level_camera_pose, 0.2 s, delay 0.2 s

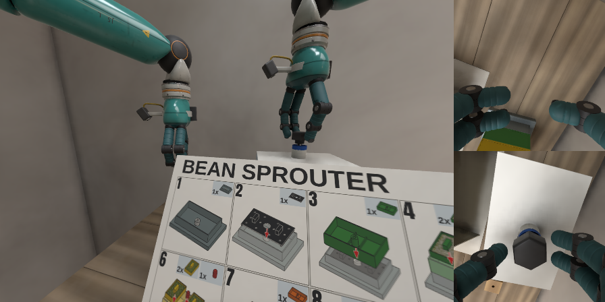R 150 23 311, 0 100 1, -13 -1 99, 42, tips 0 -30 146, 12 29 147, -12 29 147. L -110 102 350, 0 100 0, -9 0 100, 33, tips 0 26 129, 12 -24 131, -12 -24 131. Base. Camera 314, 0 20 98, 100 0 0
R538506328500600501487499599042t500500500i500500500m500500500 L472525337500600500491500600033t500500500i500500500m500500500 B500500500

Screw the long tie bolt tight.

R538506328500600501487499599012t500514498i500491500m500489498 L472526337500600500491500600033
